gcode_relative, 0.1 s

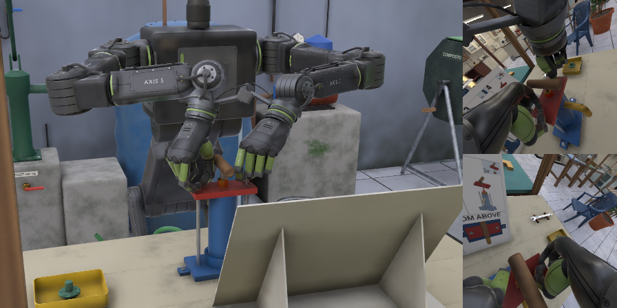R 531 -163 181, 2 20 -98, 49 -85 -17, 0, tips 18 37 106, 19 55 107, 7 45 62, -10 43 56, -22 42 51. L 536 -67 185, -1 -20 -98, -64 76 -15, 2, tips 18 -34 106, 19 -57 109, 7 -45 63, -10 -43 56, -22 -42 51. Base. Camera 1591 -519 612, -89 35 -30, 36 93 1

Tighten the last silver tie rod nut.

T1 G91 G1 X0.0 Y-0.4 Z0.5 A-0.2 B-0.1 C1.9 S0.0
T1 M100 (thumb) 0.1 -3.0 0.0
T1 M100 (index) 0.0 3.0 0.2
T2 G91 G1 X-0.5 Y0.8 Z0.6 A0.0 B0.0 C0.0 S2.2
T2 M100 (thumb) -0.5 2.4 -0.7
T2 M100 (index) -0.4 -2.7 -0.2
